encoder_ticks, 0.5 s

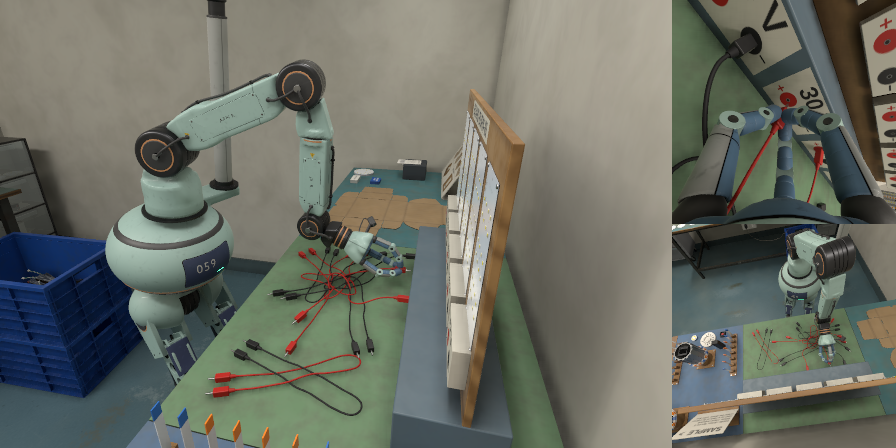R joints -30 54 123 11 -71 57, 500 263 52, 87 30 -40, 47 -75 46, 4, tips 0 -12 145, 4 3 143, -11 8 146. Torso joints 283. Base. Camera 860 -543 556, -52 75 -40, 82 57 -1
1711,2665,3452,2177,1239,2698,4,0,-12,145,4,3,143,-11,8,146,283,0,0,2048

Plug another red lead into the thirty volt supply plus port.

1718,2659,3418,2169,1299,2689,0,-1,5,135,-7,-3,135,8,-10,130,283,0,0,2048
